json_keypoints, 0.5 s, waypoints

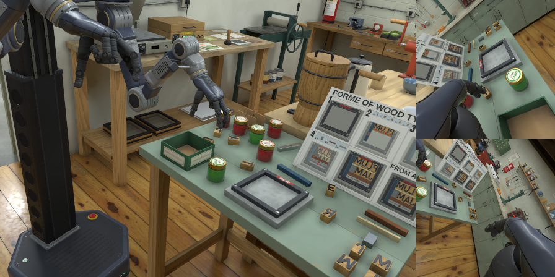R 529 -246 374, 35 -15 -93, 76 62 19, 96, tips 15 -12 123, 24 105 124, 6 106 125, -10 40 66, -21 39 60. L 535 170 149, 0 0 -100, -100 0 0, 96, tips 15 12 123, 24 -105 124, 6 -106 125, -10 -40 66, -21 -39 60. Base. Camera 1062 -735 615, -44 77 -46, 84 53 10
{"right": {"points": [487.6, -228.3, 484.9, 485.4, -282.3, 363.0, 573.4, -209.8, 384.6], "thumb": [15.1, -12.3, 123.0], "index": [23.9, 105.4, 124.3], "middle": [6.1, 106.3, 125.3], "ring": [-10.0, 39.7, 66.0], "little": [-21.4, 38.9, 59.7]}, "left": {"points": [534.9, 170.5, 269.1, 476.6, 170.5, 149.3, 592.6, 170.5, 149.0], "thumb": [15.0, 12.3, 123.0], "index": [23.9, -105.4, 124.4], "middle": [5.9, -106.2, 125.3], "ring": [-10.0, -39.8, 66.1], "little": [-21.4, -38.9, 59.7]}, "base": [0.0, 0.0, 0.000]}

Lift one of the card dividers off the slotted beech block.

{"right": {"points": [503.7, -299.2, 421.6, 449.0, -319.6, 301.8, 557.8, -279.6, 301.4], "thumb": [14.9, -12.0, 123.1], "index": [23.1, 105.6, 124.2], "middle": [5.9, 106.3, 125.3], "ring": [-10.0, 39.8, 65.9], "little": [-20.6, 39.1, 59.5]}, "left": {"points": [534.8, 170.3, 269.2, 476.7, 170.3, 149.3, 592.7, 170.3, 149.2], "thumb": [15.0, 12.0, 123.1], "index": [23.1, -105.7, 124.2], "middle": [6.0, -106.2, 125.3], "ring": [-10.0, -39.9, 66.1], "little": [-20.6, -39.1, 59.5]}, "base": [-0.1, 0.2, 0.000]}
